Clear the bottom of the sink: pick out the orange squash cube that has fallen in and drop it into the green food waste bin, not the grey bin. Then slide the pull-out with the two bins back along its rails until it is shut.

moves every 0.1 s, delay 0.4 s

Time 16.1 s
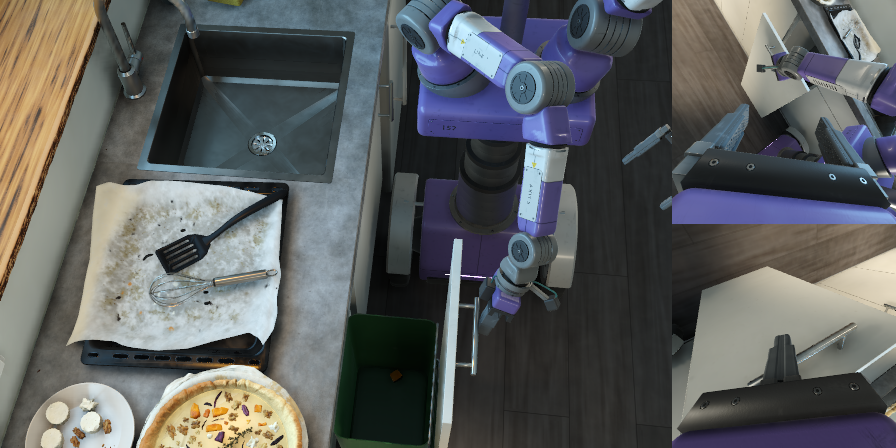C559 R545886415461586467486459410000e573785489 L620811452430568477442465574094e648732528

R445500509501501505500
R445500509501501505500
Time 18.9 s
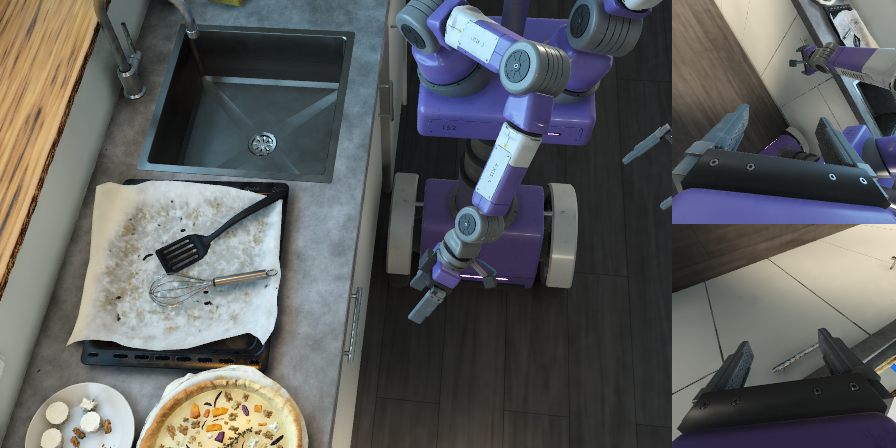C559 R516875426448580469491459409094e572775491 L620811452430568477442465574094e648731527

hold
hold
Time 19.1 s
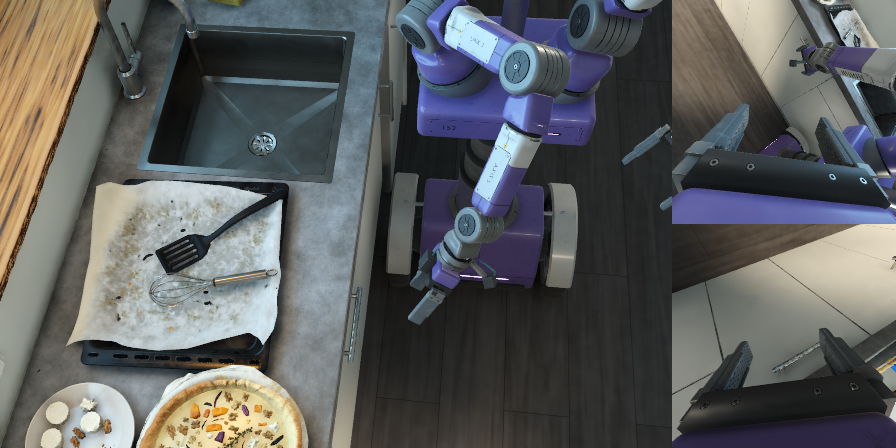C559 R516875426448580470491459409094e572776491 L620811452430568477442465574094e648731527

hold
hold
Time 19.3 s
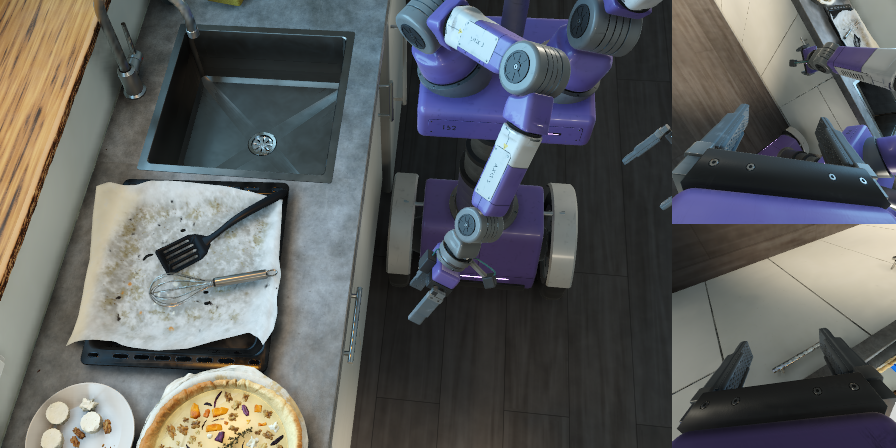C559 R516875426448580470491459409094e572776491 L620811452430568477442465574094e648731528

hold
hold
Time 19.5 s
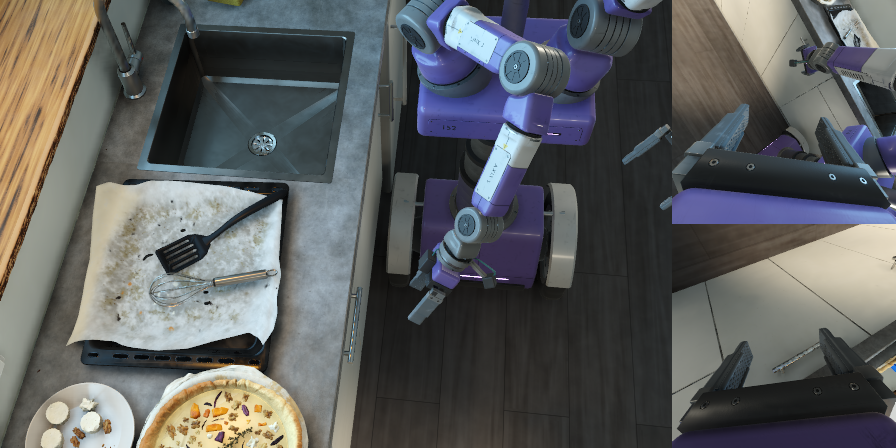C559 R516875426448580470491459409094e572776491 L620811452430568477442465574094e648731528

hold
hold
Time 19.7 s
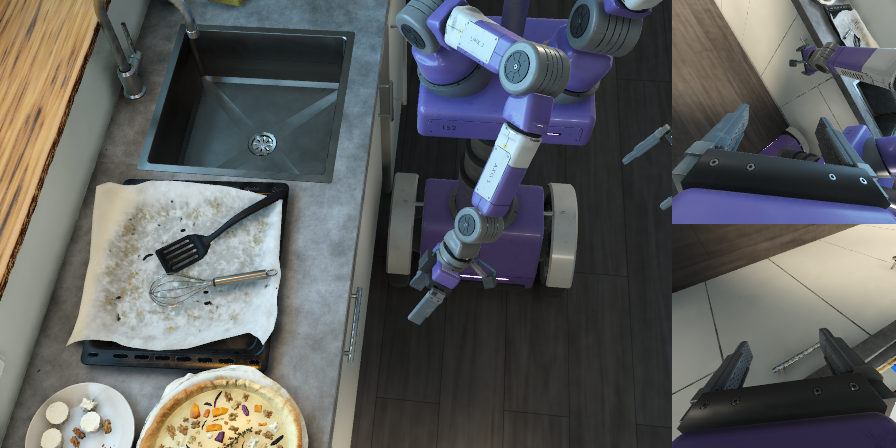C559 R516875426448580470491459409094e572775491 L620811452430568477442465574094e648731528

done
